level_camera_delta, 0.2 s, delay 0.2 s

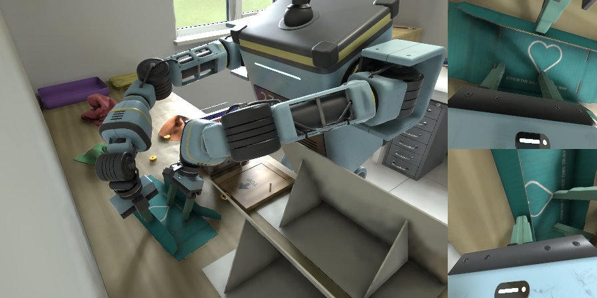R -238 603 595, 16 98 15, 73 -22 65, 0. L -162 618 644, -31 91 -27, -67 0 75, 70. Base. Camera 1434, -2 54 84, 100 4 0

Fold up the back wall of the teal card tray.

R502510503500500499500 L500514499501500499500 B500500500
